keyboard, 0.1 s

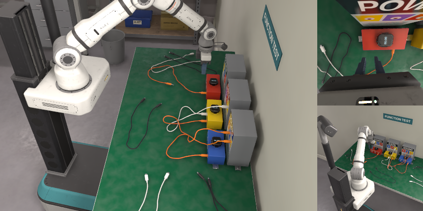R 224 995 1342, 0 100 0, -3 0 -100, 25. Base. Camera 1090, 0 68 73, 100 0 0

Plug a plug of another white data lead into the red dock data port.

> d5 w23 q1
